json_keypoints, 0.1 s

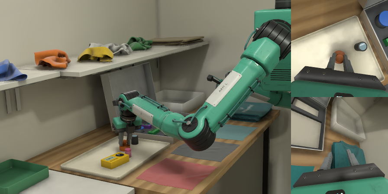R 409 -344 106, 59 -55 -59, 1 -73 69, 49. L 662 204 39, 28 -25 -93, -68 -74 0, 24. Base. Camera -29 1687 585, 36 -91 -21, -93 -36 -4
{"right": {"points": [338.6, -277.2, 177.3, 408.9, -318.7, 82.8, 409.2, -368.7, 130.1]}, "left": {"points": [628.7, 234.0, 150.4, 647.5, 187.3, 39.2, 677.5, 219.9, 39.4]}, "base": [0.0, 0.0, 0.000]}

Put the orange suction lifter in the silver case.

{"right": {"points": [338.6, -277.2, 177.4, 408.8, -318.6, 82.9, 409.2, -368.7, 130.1]}, "left": {"points": [629.0, 234.9, 152.8, 649.7, 190.2, 41.7, 675.7, 218.6, 41.8]}}
